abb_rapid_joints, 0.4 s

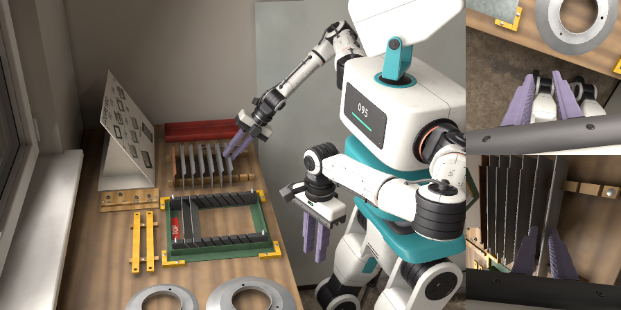R joints 85 113 -127 114 37 -18 -43, 327 -553 58, 60 -11 -79, -78 14 -61, 20. L joints 108 50 -106 129 -82 81 94, 341 180 218, -1 0 -100, 30 -95 0, 31. Torso joints 375. Base. Camera 837 1142 1135, -25 -82 -52, -95 30 -1
T_ROB_R: MoveAbsJ [84.8,113.2,-127.4,114.1,36.9,-18.0,-42.7], vmax, fine, tool0;
T_ROB_R: g_MoveTo 19.5;
T_ROB_L: MoveAbsJ [107.8,49.9,-105.8,129.0,-82.0,81.2,94.2], vmax, fine, tool0;
T_ROB_L: g_MoveTo 30.7;
Set_torso [374.6];
Set_base [0.0,0.0,0.0];

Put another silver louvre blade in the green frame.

T_ROB_R: MoveAbsJ [84.8,113.2,-127.4,114.0,36.9,-17.9,-42.7], vmax, fine, tool0;
T_ROB_R: g_MoveTo 0.6;
Set_base [-0.1,0.0,0.0];
